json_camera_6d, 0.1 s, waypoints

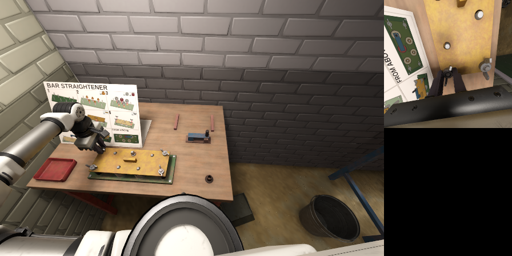R -405 92 643, -1 65 76, -1 76 -65, 22. Base. Camera 628, 0 -65 -76
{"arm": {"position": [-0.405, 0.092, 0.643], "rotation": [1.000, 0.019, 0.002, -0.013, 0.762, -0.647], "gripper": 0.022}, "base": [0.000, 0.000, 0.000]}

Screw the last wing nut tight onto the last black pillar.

{"arm": {"position": [-0.403, 0.091, 0.643], "rotation": [0.607, 0.600, -0.520, -0.794, 0.454, -0.403], "gripper": 0.001}, "base": [0.000, 0.000, 0.000]}
